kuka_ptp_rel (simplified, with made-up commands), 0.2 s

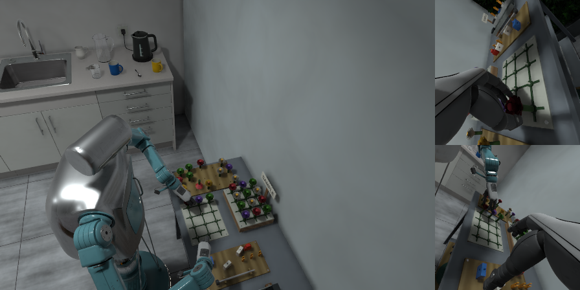R joints 28 49 -29 105 94 -66 -53, 412 -186 193, 5 25 -97, 19 95 26, 96, tips 15 -12 123, 21 106 124, 4 106 125. L joints 15 49 -58 126 2 -60 25, 355 176 69, 24 23 -94, -75 66 -2, 39, tips 15 -18 125, 21 -72 126, 4 -71 125. Torso joints 427. Base. Camera 343 -749 1424, 11 70 -70, 99 -9 6

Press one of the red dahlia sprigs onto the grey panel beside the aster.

L: PTP_REL {A1 -0.27, A2 -0.25, A3 -0.10, A4 -0.76, A5 -0.43, A6 0.64, A7 0.07}
L: GRIP(23.9)
